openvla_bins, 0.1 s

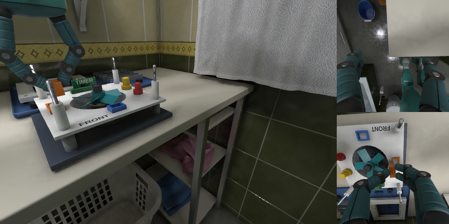R -188 -54 247, -1 90 44, -72 30 -63, 9, tips 0 -14 145, 12 12 146, -12 12 146. L -394 11 -40, 0 90 44, 76 -29 58, 126, tips 0 75 145, 12 -74 147, -12 -74 147. Base. Head -40 26. Camera 896, 0 -90 -44

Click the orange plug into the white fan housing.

127 132 127 128 128 129 0 128 128 128 128 128 128 128 128 128 128 128 128 128 128 128 255 128 128 128 128 128 128 128 128 128 128 128 128 128 128
